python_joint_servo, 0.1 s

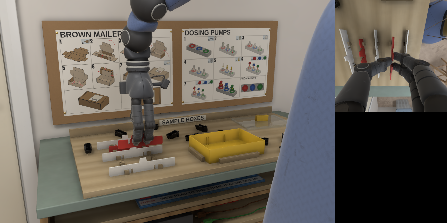R joints 135 1 -122 108 -47 35 24, 626 162 93, -1 1 -100, -99 12 1, 0, tips 0 -8 176, 15 11 178, -15 11 178. Torso joints 482. Base. Camera -125 426 364, 88 -41 -25, -42 -91 -1
arm.servo_j([2.359, 0.017, -2.123, 1.880, -0.818, 0.605, 0.426])
arm.gripper.move(0.000)
arm.move_thumb(0.000, -0.008, 0.176)
arm.move_index(0.015, 0.011, 0.178)
arm.move_middle(-0.015, 0.011, 0.178)
torso.move(0.482)
base.move(0.000, 0.000, 0.000)

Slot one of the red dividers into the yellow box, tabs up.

arm.servo_j([2.363, 0.070, -2.109, 1.914, -0.851, 0.599, 0.542])
arm.move_thumb(0.000, 0.016, 0.162)
arm.move_index(0.015, -0.009, 0.168)
arm.move_middle(-0.015, -0.009, 0.168)
